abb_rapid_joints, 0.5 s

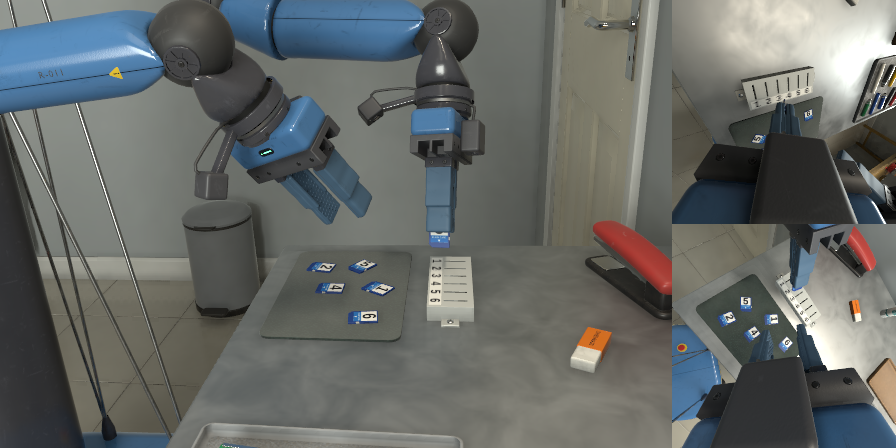R joints -29 14 81 20 -64 -70, 530 118 903, 29 52 -80, 94 -1 34, 36. L joints 11 21 66 25 -82 -1, 590 222 857, 17 -39 -90, 18 -89 42, 1. Torso joints 771. Base. Camera 923 -392 1130, -58 73 -36, 80 60 -7
T_ROB_R: MoveAbsJ [-29.4,13.6,81.2,20.4,-63.6,-69.8], vmax, fine, tool0;
T_ROB_R: g_MoveTo 36.0;
T_ROB_L: MoveAbsJ [11.3,21.1,66.2,25.0,-82.3,-1.1], vmax, fine, tool0;
T_ROB_L: g_MoveTo 1.0;
Set_torso [771.4];
Set_base [0.0,0.0,0.0];

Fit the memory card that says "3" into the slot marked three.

T_ROB_R: MoveAbsJ [-29.5,13.7,81.1,20.3,-63.5,-69.8], vmax, fine, tool0;
T_ROB_L: MoveAbsJ [3.1,28.2,56.0,7.7,-81.0,18.3], vmax, fine, tool0;
T_ROB_L: g_MoveTo 0.0;
Set_base [0.0,-0.1,0.0];
